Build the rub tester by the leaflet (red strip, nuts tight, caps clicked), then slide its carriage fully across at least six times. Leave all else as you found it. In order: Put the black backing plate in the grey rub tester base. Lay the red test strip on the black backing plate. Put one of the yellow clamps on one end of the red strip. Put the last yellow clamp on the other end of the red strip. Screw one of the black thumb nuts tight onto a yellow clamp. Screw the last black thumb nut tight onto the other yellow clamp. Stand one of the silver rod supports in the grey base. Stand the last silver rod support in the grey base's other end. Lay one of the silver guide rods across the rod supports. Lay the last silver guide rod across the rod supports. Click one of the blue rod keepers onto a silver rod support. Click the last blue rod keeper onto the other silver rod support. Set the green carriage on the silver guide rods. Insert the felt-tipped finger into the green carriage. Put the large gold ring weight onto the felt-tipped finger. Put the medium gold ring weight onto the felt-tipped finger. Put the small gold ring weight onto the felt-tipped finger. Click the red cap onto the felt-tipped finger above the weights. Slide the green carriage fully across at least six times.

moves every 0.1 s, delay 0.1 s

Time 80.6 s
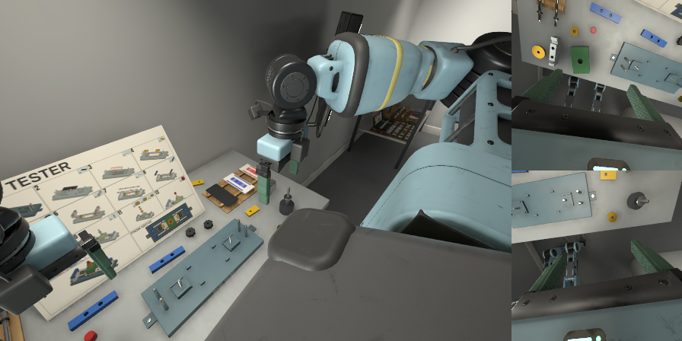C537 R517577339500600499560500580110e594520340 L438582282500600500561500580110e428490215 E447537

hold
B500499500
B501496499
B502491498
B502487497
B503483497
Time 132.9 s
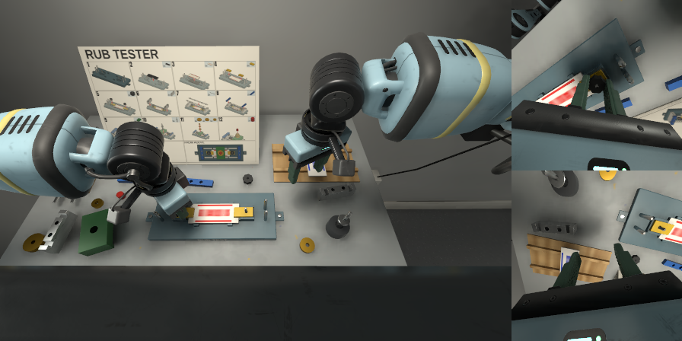C556 R531599317500600500411500454057e605538298 L459617304500600500439500579025e385549286 E500556

L500502500500555500500e500494501
L500502500500556500500
L500502500500556500500
L500502500500556500500
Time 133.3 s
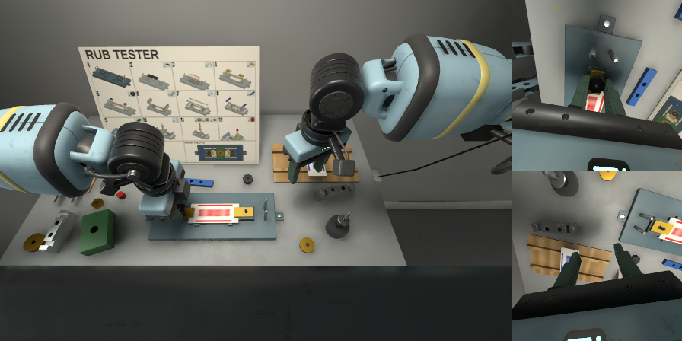C556 R531600317500600500411500454057e605538298 L459618304500600500515500599025e385546287 E500556

L500502500500555500500e502493502
L500502500500555500500
L500502500500555500500
L500502500500555500500
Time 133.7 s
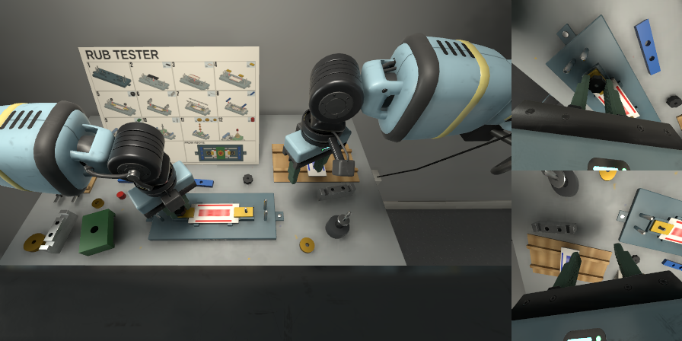C556 R531600317500600500411500454057e605538298 L459618304500600500587500549025e386544287 E500556

L500502500500555500500e502494502
L500502500500556500500
L500502500500556500500
L500502500500555500500
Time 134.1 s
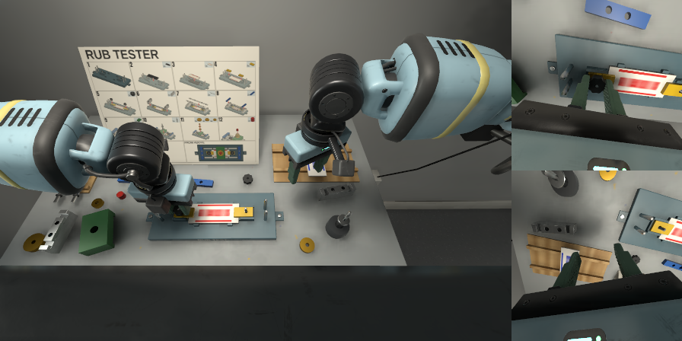C556 R531600317500600500411500454057e605538298 L459618304500600500596500472025e386541288 E500556

L500502500500556500500e503493502
L500502500500556500500
L500502500500552500510
L501502500500534500509
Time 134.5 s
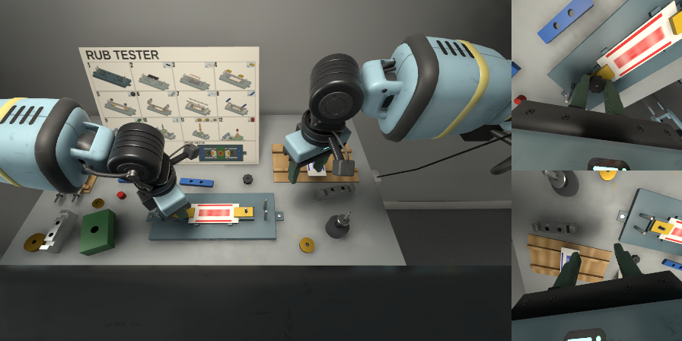C556 R531600317500600500411500454057e605538298 L459618304500600500554500416025e387539288 E500556

L501501501500514500500
L501499500500504500500
L500498500500497501500
L500498500500477501500
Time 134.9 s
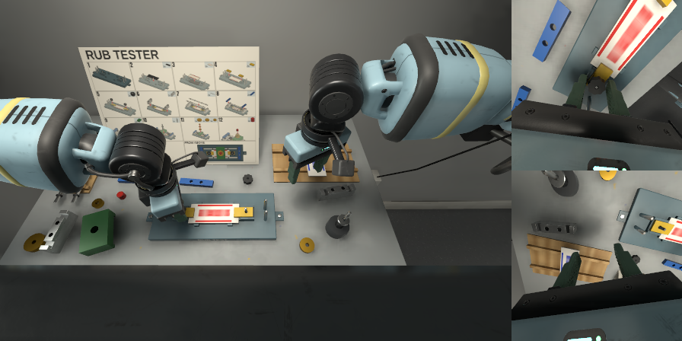C556 R531600317500600500411500454057e605538298 L459618304500600500535500406034e387539289 E500556

L500500500500456500500e500502500
L500501500500446500500
L500500500500444500500
L500499500501444500500
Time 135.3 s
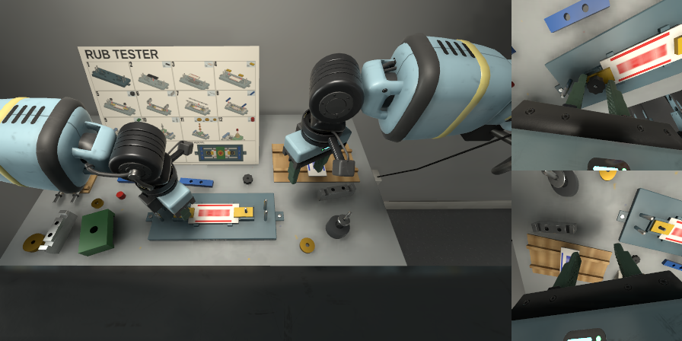C556 R531600317500600500411500454057e605538298 L460618304500600499589500455034e387541288 E500556

L500500499501443500500e499504499
L500500500500443500500
L500501500500444500500
L500501500500444500500e499505499
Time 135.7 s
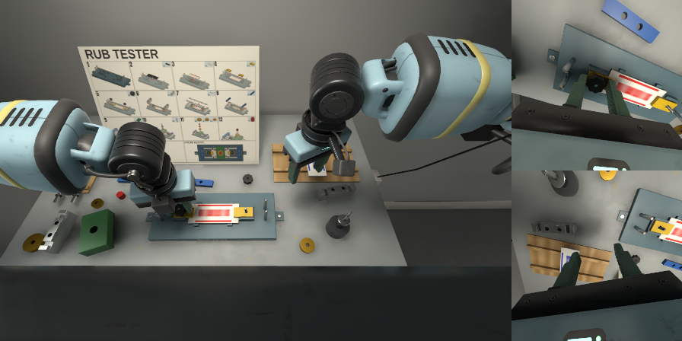C556 R531599317500600500411500454057e605538298 L459618304500600500593500536034e386543288 E500556

L500500500500444500500
L500500500500443500500
L500500500500444500500e499505498
L500500500501444500500
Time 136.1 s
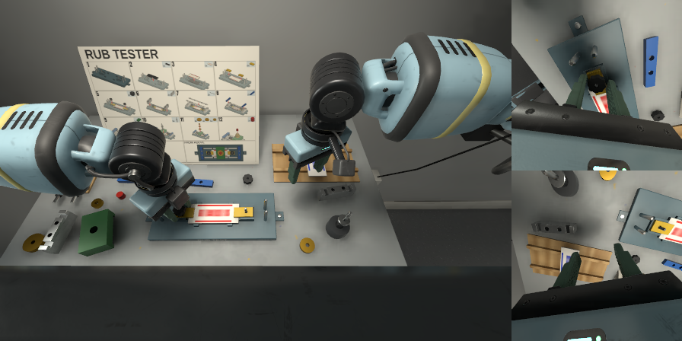C556 R531600317500600500411500454057e605538298 L460618304500600499537501593034e386545287 E500556

L500500500501443500500
L500501499500444500500e499505499
L499500500500444500500
L500500501500443500500
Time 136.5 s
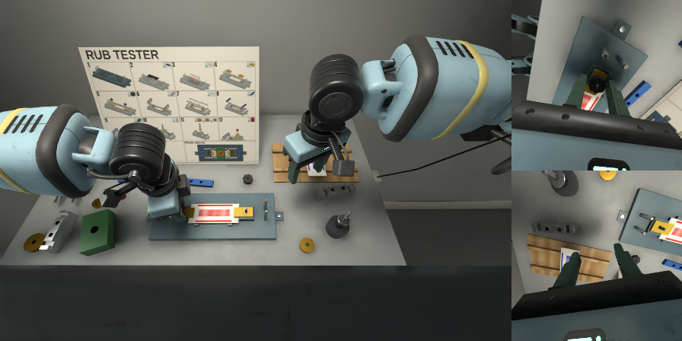C556 R531600317500600500411500454057e605538298 L459618304500600500457500590034e385548287 E500556

L500500500500443500500e500505499
L500500500500444500500
L500500500501444501500
L500500500500444501500
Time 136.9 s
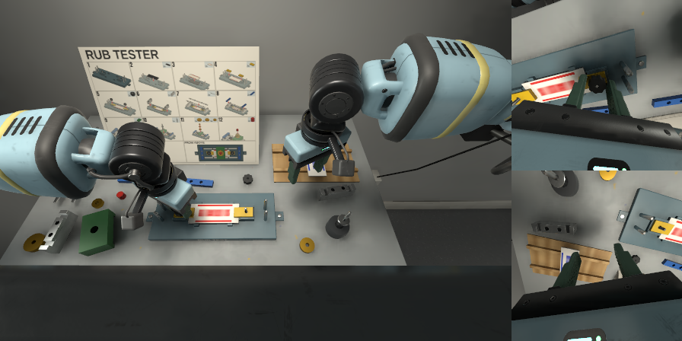C556 R531600317500600500411500454057e605538298 L459618304500600500407500538034e385550286 E500556

L500500500500444500500e500505499
L500500500500443500500
L500500500501447500466
L500500500501466500500
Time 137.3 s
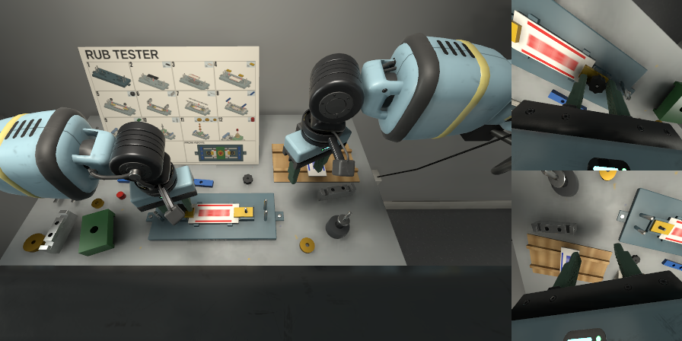C556 R531600317500600500411500454057e605538298 L459618304500600500414500450029e385553285 E500556

L500500500500486500500
hold
hold
L501500500500500500500
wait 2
L501500500500523500500e501494502
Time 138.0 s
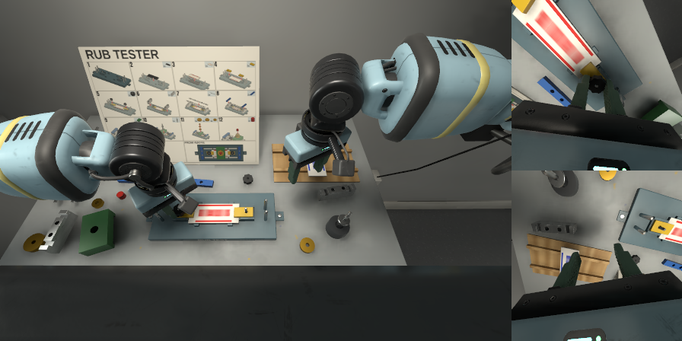C556 R531600317500600500411500454057e605538298 L459618304500600500421500439025e385554285 E500556

L501500500500546500500
L501500500500556500500
L501500500499558500500e501493503
L501500500499558500500
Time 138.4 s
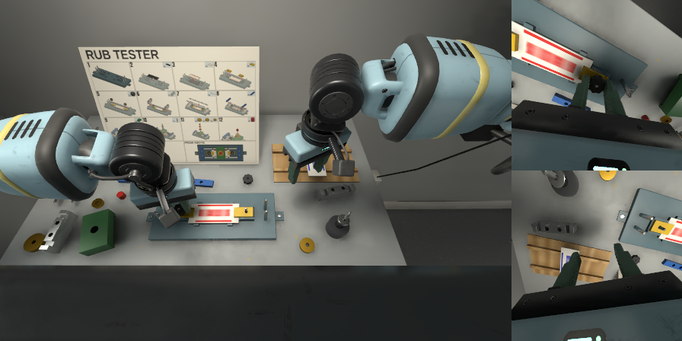C556 R531600317500600500411500454057e605538298 L459618304500600500400500497025e385551286 E500556

L501500500500557500500
L501500500500557500500e501492502
L501500500500557500500
L501500500500557500500
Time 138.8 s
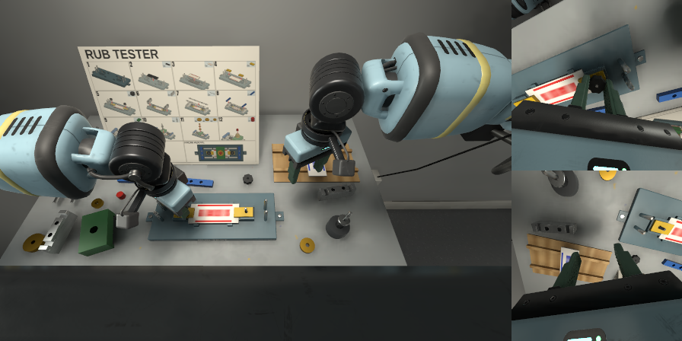C556 R531600317500600500411500454057e605538298 L459618304499600500424500565025e385549286 E500556

L501500500499557500500
L501500500499557500500e501493502
L501500500499557499500
L501500500499556500500
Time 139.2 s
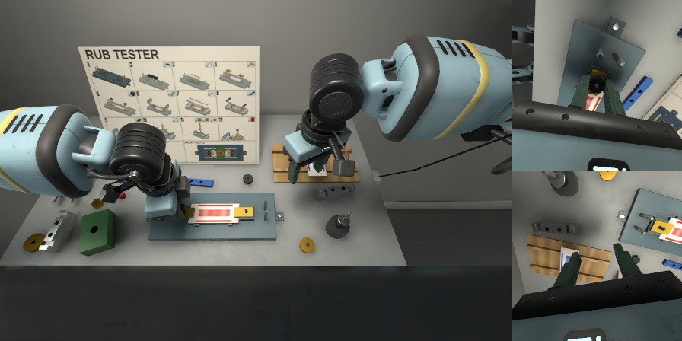C556 R531600317500600500411500454057e605538298 L459618304499600500508500600025e386546287 E500556

L501500500499556500500e501493502
L501500500499557500500
L501500500499557500500
L501500500499557500500e502493502
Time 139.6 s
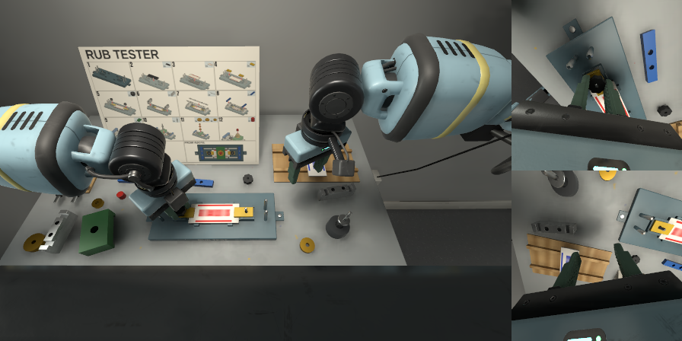C556 R531600317500600500411500454057e605538298 L459618304500600500579500562025e386544287 E500556

L501500500499557500500
L501500500500557500500
L501500500500557500500e502494502
L501500500500557500500
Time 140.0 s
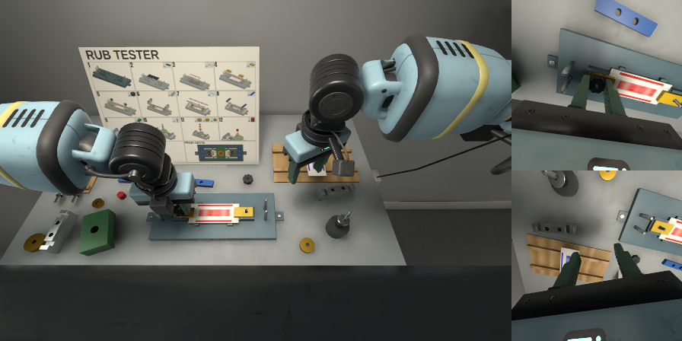C556 R531600317500600500411500454057e605538298 L459618304500600500599500484025e387541288 E500556

L501500500500557500500
L501500500500556500500e502493502
L501500500500553500510
L501500500499535500500
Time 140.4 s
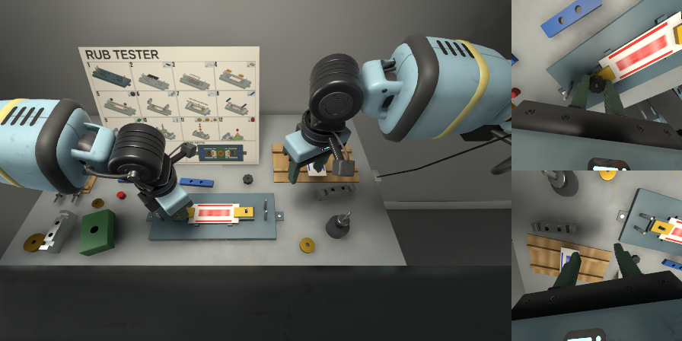C556 R531600317500600500411500454057e605538298 L459618304500600500555500417025e387539289 E500556

L501500500500511500500
L500500501500480500500
L500500500500456500500
L499500500500446500500e499503499
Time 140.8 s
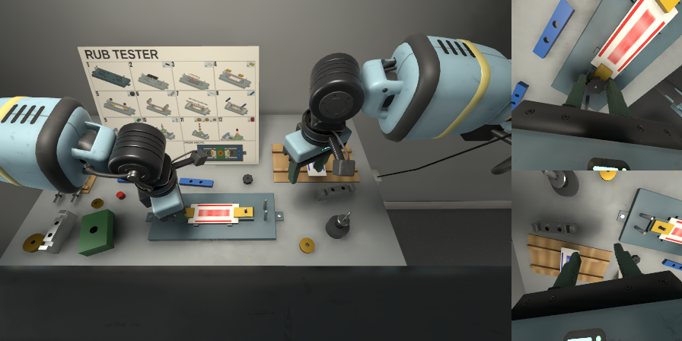C556 R531600317500600500411500454057e605538298 L460618304500600500555500417035e387540288 E500556

L499501500500444500500
L500500500500444500500
L500500500500443500500
L500500500500443500500e500503499
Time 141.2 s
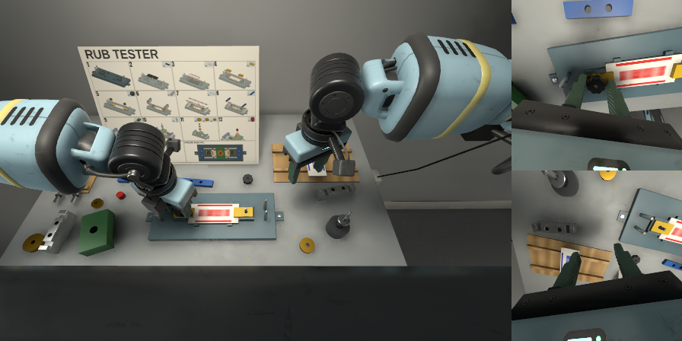C556 R531600317500600500411500454057e605538298 L459618304500600500599500484035e386542288 E500556

L500500500500444500500
L500500500501444501500
L500501500500443501500
L501500500500444500500e500504500
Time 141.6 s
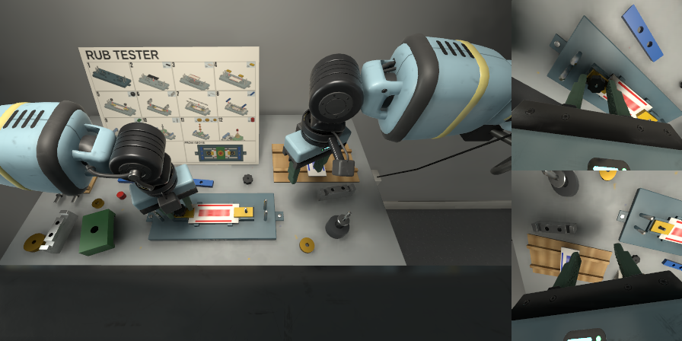C556 R531600317500600500411500454057e605538298 L459618304499600500578501562035e386545288 E500556

L500500500501444500500
L500500500501444500500
L500500500500443500500e498505498
L499500500500443500500
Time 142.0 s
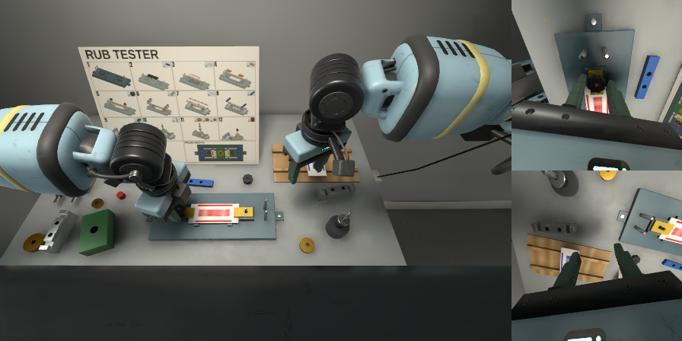C556 R531600317500600500411500454057e605538298 L460618304500600500517500598035e386546287 E500556

L500500500501444500500
L500501499500444500500e499506499
L500500500500443500500
L500500500501443500500
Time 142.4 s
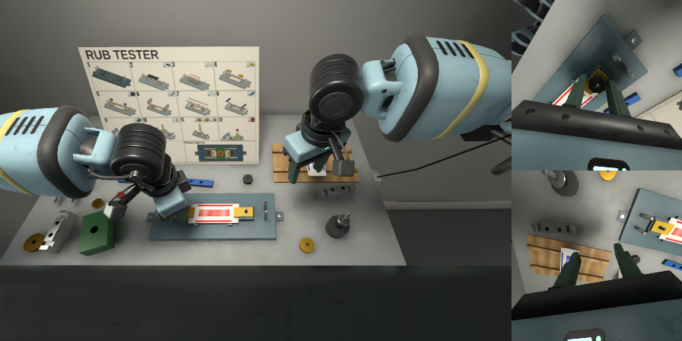C556 R531600317500600500411500454057e605538298 L460618304500600499431500572035e385549286 E500556

L500500500501444500500e499505498
L500500500500444500500
L500500500500444500500
L500500500500444500500e500506499
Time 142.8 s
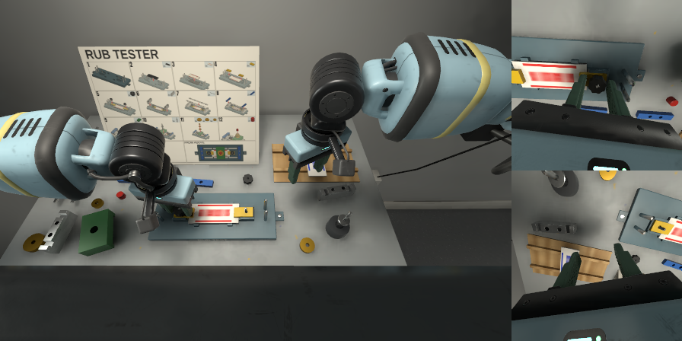C556 R531600317500600500411500454057e605538298 L460618304500600500400500497035e385552285 E500556

L500500500500447500465
L500500500500466500500
L500500500500490500500
L501500500500520500500
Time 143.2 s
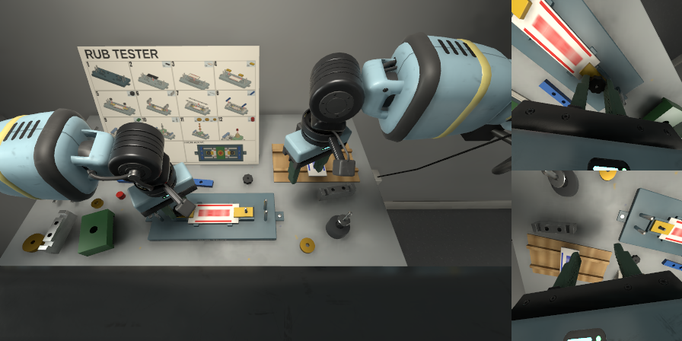C556 R531599317500600500411500454057e605538298 L459618304500600500419500442025e385553285 E500556

L501500500500543500500e501493502
L501500500500554500500
L501500500500557500500
L501500500500557500500e501494502
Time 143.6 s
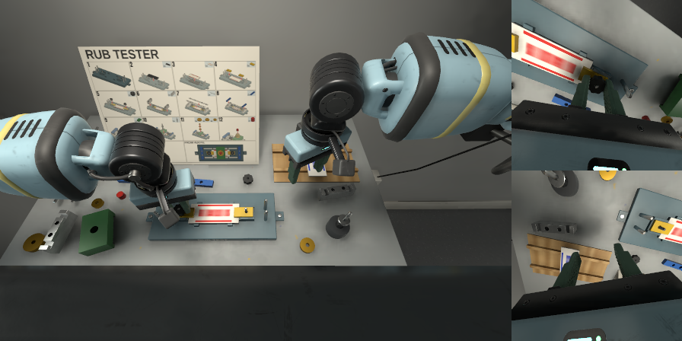C556 R531600317500600500411500454057e605538298 L459618304500600500400500498024e385551286 E500556

L501500500500557500500
L501500500500557500500
L501500500500557500500e502492503
L501500500499557500500
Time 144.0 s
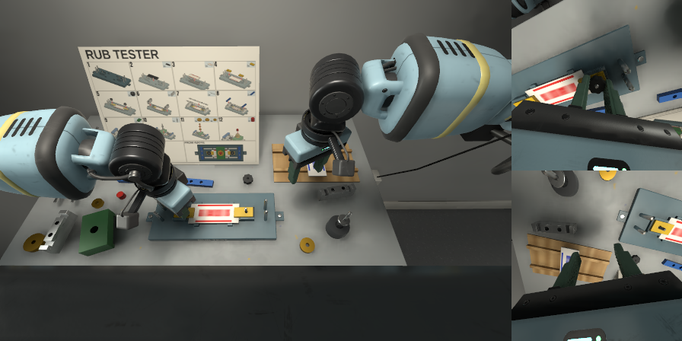C556 R531600317500600500411500454057e605538298 L459618304500600500431500573024e385548286 E500556

L501500500499557500500
L501500500499557500500e502493502
L501500500499557500500
L501500500499556500500
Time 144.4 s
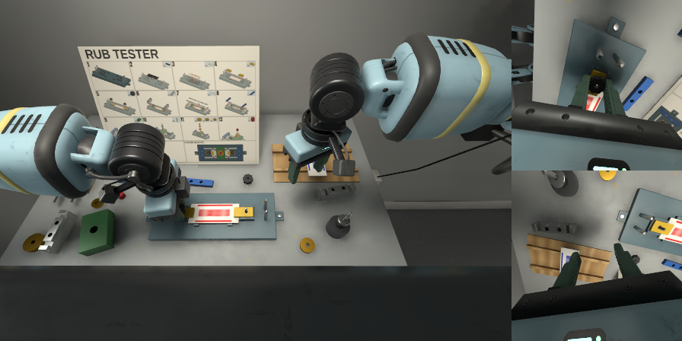C556 R531600317500600500411500454057e605538298 L459618304500600500498500600024e386546287 E500556

L501500500499556500500
L501500500499557500500e503492503
L501500500499556501500
L501500500499556501500
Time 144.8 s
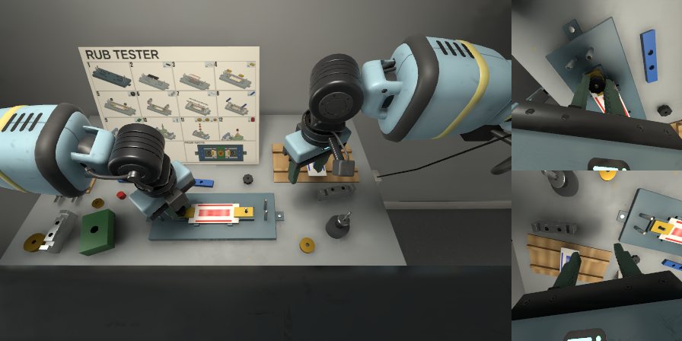C556 R531600317500600500411500454057e605538298 L459618304500600500579500562024e386543287 E500556

L501500500499557500500
L501500500500557500500e504492503
L501500500500556500500
L501500500500556500500
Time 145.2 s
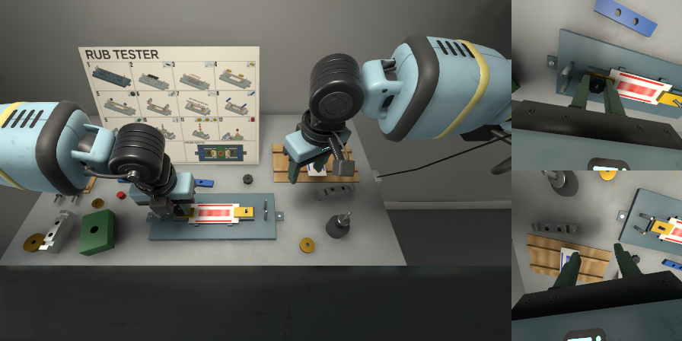C556 R531600317500600500411500454057e605538298 L459618304500600500600500493024e386542288 E500556

L501500500500557500500
L501500500500556500500e503495502
L501500500500552500500
L501500500500534500500
